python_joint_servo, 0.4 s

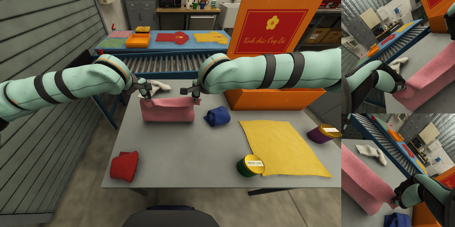R joints 113 60 -87 115 88 -87 113, 560 -98 155, 4 0 -100, 100 0 4, 0, tips 11 30 104, 18 42 105, 4 44 107. L joints 89 61 -59 117 84 -91 109, 560 92 160, 5 -22 -97, -100 0 -5, 0, tips 13 -31 105, 18 -41 105, 4 -42 106. Torso joints 150. Base. Head 0 36. Camera 212 0 475, 64 0 -77, 0 -100 0
right.servo_j([1.966, 1.045, -1.526, 2.008, 1.535, -1.516, 1.965])
right.gripper.move(0.000)
right.move_thumb(0.011, 0.030, 0.104)
right.move_index(0.018, 0.042, 0.105)
right.move_middle(0.004, 0.044, 0.107)
left.servo_j([1.553, 1.058, -1.036, 2.043, 1.463, -1.581, 1.902])
left.gripper.move(0.000)
left.move_thumb(0.013, -0.031, 0.105)
left.move_index(0.018, -0.041, 0.105)
left.move_middle(0.004, -0.042, 0.106)
torso.move(0.150)
base.move(0.000, 0.000, 0.000)
head.move(0.001, 0.621)

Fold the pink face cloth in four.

right.servo_j([1.927, 1.011, -1.516, 1.902, 1.497, -1.465, 1.882])
right.move_thumb(0.019, 0.070, 0.079)
right.move_index(0.016, 0.018, 0.089)
right.move_middle(0.004, 0.026, 0.096)
left.servo_j([1.535, 1.015, -1.034, 1.935, 1.423, -1.531, 1.812])
left.move_thumb(0.019, -0.073, 0.079)
left.move_index(0.014, -0.013, 0.088)
left.move_middle(0.004, -0.028, 0.097)
